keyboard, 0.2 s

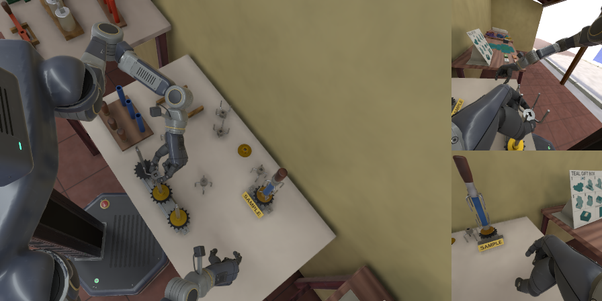R 110 1073 95, 6 83 55, 99 0 -11, 32, tips 15 14 124, 15 79 126, 7 44 75, -10 40 67, -21 39 60. L -110 936 306, -59 64 -49, -62 2 78, 12, tips 16 -29 124, 15 -66 125, 6 -45 63, -10 -43 56, -22 -41 51. Base. Camera 1946, 9 92 38, 99 -10 0

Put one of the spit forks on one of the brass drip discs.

L> f28 s1 x12
